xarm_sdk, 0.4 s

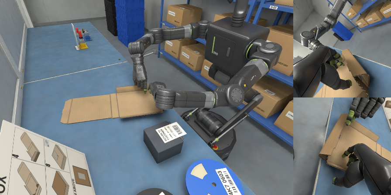R 583 -85 825, -17 -13 -98, 34 92 -18, 44, tips 15 7 125, 15 88 126, 6 44 72, -10 41 63, -21 40 57. L 593 73 864, -3 -46 -89, 47 78 -42, 42, tips 15 -8 125, 15 -86 125, 6 -43 74, -10 -40 66, -21 -39 59. Base. Camera 949 630 1386, -37 -69 -62, -89 46 2
right.set_servo_cartesian([582.6, -84.6, 825.1, -169.6, -6.2, 158.7])
right.set_gripper_position(393)
right.move_thumb(15.3, 6.9, 124.8)
right.move_index(15.2, 88.4, 125.9)
right.move_middle(6.4, 44.0, 71.8)
right.move_ring(-9.9, 40.5, 63.0)
right.move_little(-21.4, 39.6, 57.1)
left.set_servo_cartesian([592.6, 73.3, 864.0, -154.7, 11.2, 154.2])
left.set_gripper_position(369)
left.move_thumb(15.2, -7.8, 124.9)
left.move_index(15.2, -85.6, 125.2)
left.move_middle(6.3, -43.4, 74.4)
left.move_ring(-9.9, -40.2, 66.0)
left.move_little(-21.1, -39.0, 59.3)
base.move(0.0, 0.0, 0.0)

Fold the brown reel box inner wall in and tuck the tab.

right.set_servo_cartesian([579.5, -96.5, 829.4, -169.6, -6.3, 158.7])
right.set_gripper_position(487)
right.move_thumb(15.4, -0.4, 124.2)
right.move_index(15.2, 94.5, 125.3)
right.move_middle(6.4, 43.2, 74.5)
right.move_ring(-9.9, 40.6, 64.9)
right.move_little(-21.2, 39.6, 58.9)
left.set_servo_cartesian([596.4, 101.8, 871.6, -154.8, 11.2, 154.2])
left.set_gripper_position(368)
left.move_thumb(15.3, -7.6, 124.4)
left.move_index(15.2, -86.6, 125.2)
left.move_middle(6.3, -43.6, 73.8)
left.move_ring(-9.9, -41.0, 65.2)
left.move_little(-20.8, -38.9, 59.3)
base.move(0.2, -0.1, 0.0)
